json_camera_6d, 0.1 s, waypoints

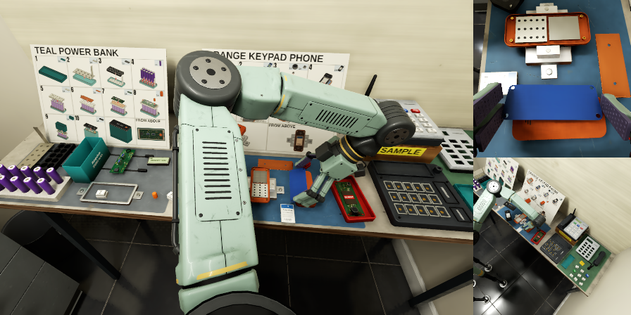R 167 67 613, -54 54 65, 13 -71 70, 110. Base. Head 4 45. Camera 1320, 0 -70 -71
{"arm": {"position": [0.167, 0.067, 0.613], "rotation": [-0.833, -0.458, -0.310, 0.128, -0.706, 0.697], "gripper": 0.110}, "base": [0.000, 0.000, 0.000], "head": [0.065, 0.790]}

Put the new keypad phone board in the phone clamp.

{"arm": {"position": [0.174, 0.062, 0.607], "rotation": [-0.949, -0.273, -0.154, 0.087, -0.701, 0.708], "gripper": 0.107}, "base": [0.000, 0.000, 0.000], "head": [0.053, 0.785]}
